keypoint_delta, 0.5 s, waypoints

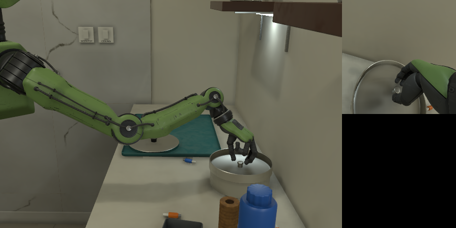R 233 493 1046, 0 100 0, 92 0 -40, 28, tips 14 26 124, 24 68 126, 6 70 125, -10 41 59. Base. Camera 585, 0 31 95, 100 -1 0

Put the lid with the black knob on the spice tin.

R432463572493500494507500505t500498500i499501500m501499500r500499508 B500500500
